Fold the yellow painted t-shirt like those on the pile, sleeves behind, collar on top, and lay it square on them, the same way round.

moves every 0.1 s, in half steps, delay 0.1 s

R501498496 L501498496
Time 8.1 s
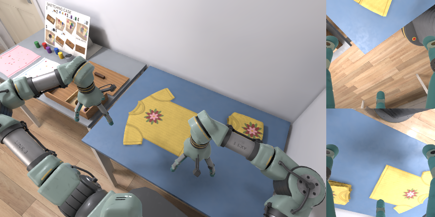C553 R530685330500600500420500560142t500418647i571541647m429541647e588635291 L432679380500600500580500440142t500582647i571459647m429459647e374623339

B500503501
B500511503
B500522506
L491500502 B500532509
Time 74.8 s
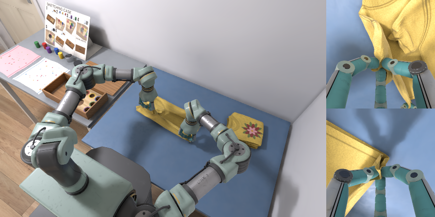C553 R535743389500600500450500413003t500490643i508504642m492504643e564669326 L482728426500600500549500587003t500510643i509496642m492496642e412665417

R504502503 L509516516
R505504507 L514524523
R507506507 L515530527
R505506507 L516530525
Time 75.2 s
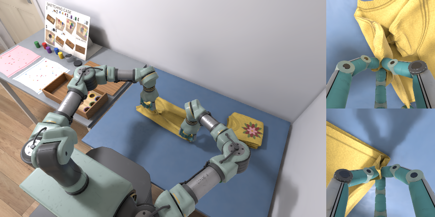C553 R536744390500600500450500413003t500490643i508504642m492504643e564669327 L484731429500600499549501587003t500510643i509496642m492496642e414667417

R503506505 L514528523
R503506505500500498500 L511526518
R501506504 L509526516
R501506504 L510526514
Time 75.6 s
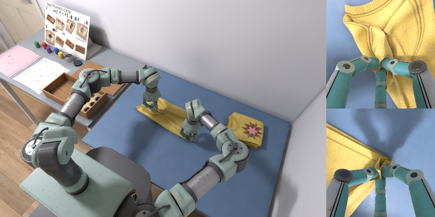C553 R537745391500600500450500413003t500490643i508504642m492504643e563670328 L487737434500600499549501587003t500510643i509496642m492496642e418670416

R500504502 L508526514
R502504502 L506524511502500500500
R502504502 L504520509
R500502500 L503512505
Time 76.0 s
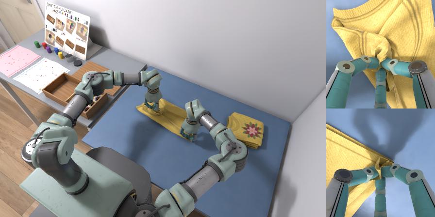C553 R537747392500600500450500413003t500490643i508504642m492504643e562671328 L489742436500600500550500587003t500510643i509496642m492496642e421673415

hold
hold
hold
R500498500 L503500507
R502498502 L508502514
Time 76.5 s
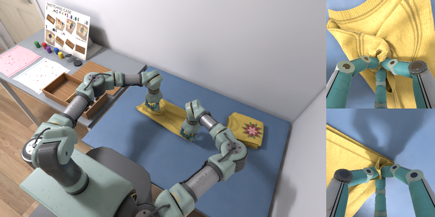C553 R537747392500600500450500413003t500490643i508504642m492504643e562671328 L489743437500600500550500587003t500510643i509496642m492496642e422674415

R502500502 L511504518
R502500502 L511504516500500498500
R502500502 L508502514
R503498505 L504500509t500485492i480511486m520511486
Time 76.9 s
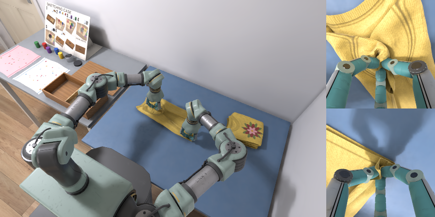C553 R538748393500600500450500413003t500490643i508504642m492504643e562672329 L491744440500600500550500587003t500510643i509496642m492496642e426675414

R503498507t500512493i483491489m516491489 L502500509t500490495i485508491m514508491
R503500507t500499500i498499499m502499499 L502500509500500500500t500492496i488506493m512506493
R504500509t500491503i508505504m491505504 L502500509t500496498i492504496m507504496
R504498509t500489503i511507504m489507504 L504498509t500504501i502498501m498498501
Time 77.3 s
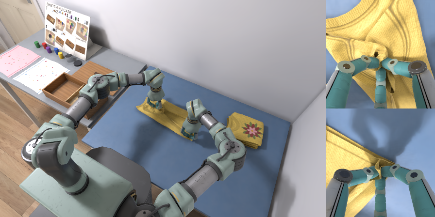C553 R538748394500600500450500413003t500489643i508504643m492504643e561672330 L492745442500600500549500587004t500510644i509496643m492496643e428676413

R506498511t500487503i514509504m486509504 L504498509t500512502i510493503m489493503
R506496511t500494501m493505501 L506496511t500510503i509494504m490494504
R508496512t500496500i511506501m495503500 L506496511t500512502i512493503m487493503
R508496512t500497500i510505501m496502500 L506494511t500505501i506497501m494496501
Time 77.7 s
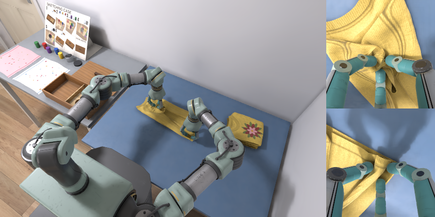C553 R540748397500600500450500413030t500476647i519512646m480512647e560672331 L493745444500600500550500587021t500520646i515491645m485491646e430676412

R508494514t500496500i511505500m496502500 L506492511t500507500i507496500m493496500
R506492513 L506490511t500504500
R506486511t500498500i505502500m498501500 L506486511
R504480511i498499500 L504480509
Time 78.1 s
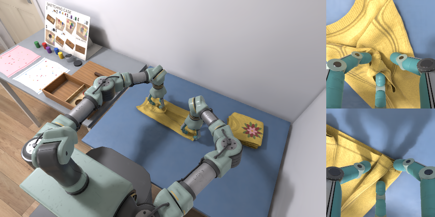C553 R541747399500600500450500413044t500472647i530517647m476514646e559672333 L495744447500600500549500587039t500528647i523486647m476486647e434676410

R504470509i495497500 L503472507
R503464507i494497500 L500464502
R502456502 L498456498
R500450500 L495448495
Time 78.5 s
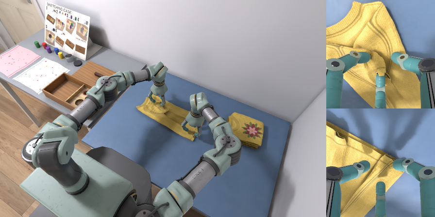C553 R542743401500600500450500413043t500471647i527515647m475514646e558669334 L496741449500600500550500587041t500529647i525485647m475485647e437674409

R496442497 L493442493
R495438493 L492440488
R494436491 L490438486
R492440488 L489440484
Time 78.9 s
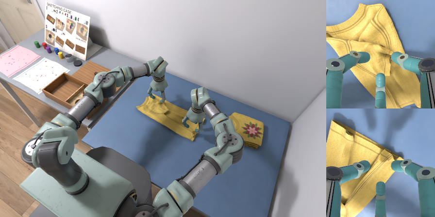C553 R542734401500600500450500413041t500471647i525515647m475514646e558664333 L496731448500600500550500587041t500529647i525485647m475485647e436668410

R492446488 L489446484
R494454491 L490456486
R495470493 L492472490
L495486495
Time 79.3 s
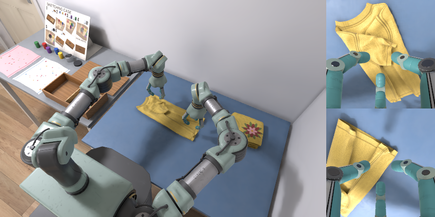C553 R541724400500600500450500413041t500471647i525515647m475514646e559658331 L494722446500600500550500587041t500529647i525485647m475485647e432662411

hold
hold
hold
hold
L497498495
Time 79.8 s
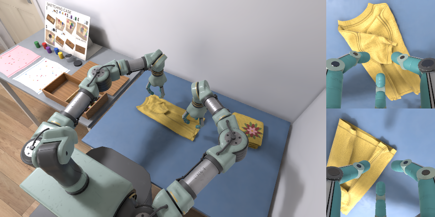C553 R541723399500600500450500413041t500471647i525515647m475514646e559657331 L494720446500600500549500587041t500529647i525485647m475485647e432661411

R496498497
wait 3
R498500500500494502500t500491500i507504500m493504500 L494502497500498500500t500508500i507496500m493496500
R498504502500488502500t500483500i515508500m485508500 L494506497500496500500t500517500i514492500m486492500
R497508504502482500500t500477500i521512500m479512500 L494510497500494500500t500522500i519489500m481489500
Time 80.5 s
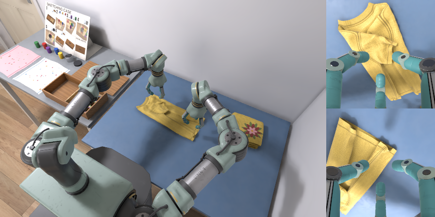C553 R541723399500600500452500412049t500467647i528516647m472516647e559657331 L494721446500600500549500587049t500533647i528484647m472484647e432661411

R497510506502478500500t500474500i524513500m477514500 L494510499500494500500
R497510506502474500500t500477500i521512500m479512500 L494512499500492500500e504524499
R497510506500472500500 L492512499500492498500i504498500e502520502
R497512507500470498500 L493516497498490498500e502524502
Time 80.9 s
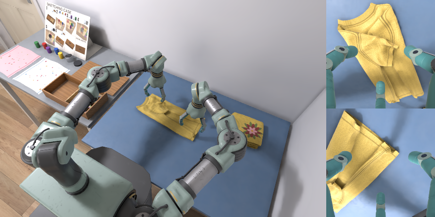C553 R541725401499600500464500407109t500436647i554531647m446531647e558658332 L493723446500600500545500589086t500552647i544474647m456474647e431662411

R496514509500468498500 L490516498500490500500
R496516509502464500500 L492516499500488500500
R496518509502462500500 L492518499500488500500
R496518509502462500500 L492520499500488500500
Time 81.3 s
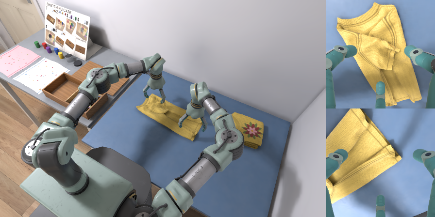C553 R540728403500600501485501401117t500433647i558533647m442533647e557659334 L492726446501600499539500592088t500552647i545474647m455474647e430665412

R496518509502460500500 L490522498500488500500
R496518511502460500500 L490520498500488498500
R496520511502458500500 L490520500498486498500
R496520511502458500500 L492522500498486498500
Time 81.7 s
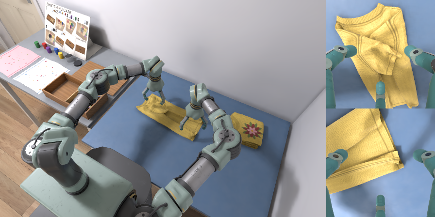C553 R540732405499600501509501400118t500433647i558533647m442533647e556661335 L491731446501600499532500595088t500552647i545474647m455474647e428668413

R498520512502458500500 L492522499498486500500
R498520510500458500500 L492522499500488500500
R498520510500458500500 L490520498500488500500
R496518509502460500500 L490522498500488500500
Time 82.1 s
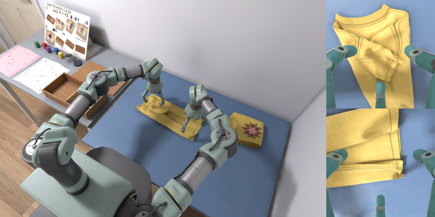C553 R540736407498600501535502406118t500433647i558533647m442533647e554664338 L490735447502600499524501597088t500552647i545474647m455474647e427671413

R496518511502460500500 L490522498500486500500
R496518511502460500500 L492520499500488498500
R496518509502462500500 L492518499500488498500
R496516509502464500500 L492518499500488500500
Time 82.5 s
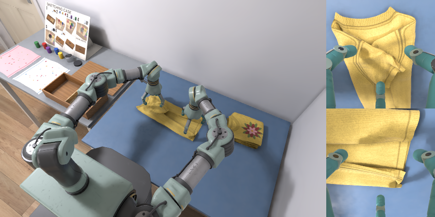C553 R539740410497600502557503418118t500433647i558533647m442533647e552666340 L489739447502600499516501599088t500552647i545474647m455474647e425674414

R496516509502466500500 L492518499500488500500
R497514507502468500500 L492516499500490500500
R499514506500470500500 L492514499500490500500
R497512506500472500500 L494514499498492500500
